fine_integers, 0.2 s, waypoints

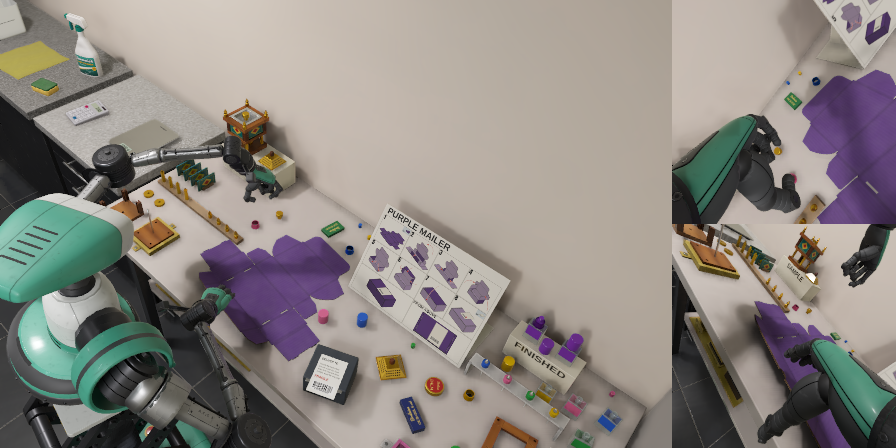R 334 16 911, 10 14 -98, 74 65 17, 96, tips 15 -12 123, 21 105 125, 5 106 126, -13 107 122, -28 104 102. L 622 196 1056, -15 2 -99, -97 18 15, 27, tips 16 -18 106, 16 -76 108, 6 -43 74, -10 -40 66, -22 -39 60. Base. Camera -49 -924 2267, 47 53 -71, 79 -62 5
33407,1580,91061,12685,28200,2629,9600,1536,-1241,12292,2125,10473,12457,453,10601,12570,-1253,10675,12161,-2815,10440,10220,62156,19604,105606,19352,-23353,-1698,2700,1586,-1765,10630,1625,-7582,10751,603,-4348,7409,-977,-4027,6601,-2170,-3934,5975,0,0,0

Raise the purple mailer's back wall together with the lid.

33456,1563,91027,12664,28212,2618,9600,1780,-1095,12360,2127,10676,12385,401,10656,12568,-1256,10666,12164,-2816,10434,10224,62154,19610,105558,19340,-23344,-1714,2708,1592,-1731,10607,1580,-7565,10759,602,-4297,7424,-981,-3993,6565,-2142,-3939,6011,11,-2,-1
